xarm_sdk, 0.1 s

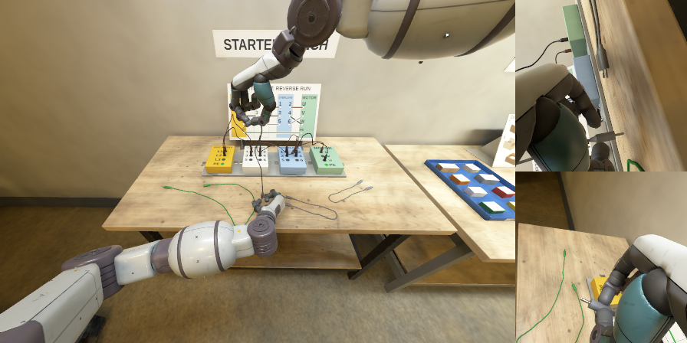R 605 17 401, -6 4 -100, 58 81 0, 0, tips 23 44 133, 28 69 135, 9 56 78. L 644 -21 38, 79 45 -42, -51 86 -5, 11, tips 24 -36 133, 26 -81 135, 9 -55 92. Base. Head 0 43. Camera 180 0 622, 73 0 -68, 0 -100 0
right.set_servo_cartesian([605.2, 17.3, 400.7, -179.8, -3.9, 144.5])
right.set_gripper_position(0)
right.move_thumb(23.5, 43.7, 132.7)
right.move_index(27.6, 68.8, 135.2)
right.move_middle(8.6, 56.3, 78.1)
left.set_servo_cartesian([644.4, -21.5, 37.7, -172.7, 65.2, -142.5])
left.set_gripper_position(82)
left.move_thumb(24.1, -35.9, 133.2)
left.move_index(26.1, -80.8, 135.2)
left.move_middle(8.8, -54.7, 92.4)
base.move(0.0, 0.0, 0.0)
head.move(-0.1, 43.0)

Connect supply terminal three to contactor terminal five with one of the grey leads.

right.set_servo_cartesian([605.5, 17.5, 400.6, -179.7, -3.9, 144.5])
right.move_thumb(24.9, 51.7, 129.0)
right.move_index(29.4, 60.9, 130.5)
right.move_middle(8.6, 56.3, 78.0)
left.set_servo_cartesian([653.3, -21.5, 36.7, -172.7, 65.2, -142.6])
left.set_gripper_position(80)
left.move_thumb(24.2, -36.3, 133.1)
left.move_index(26.2, -80.7, 135.2)
left.move_middle(8.9, -54.8, 92.1)
base.move(-0.1, 0.2, 0.0)
head.move(0.0, 43.0)
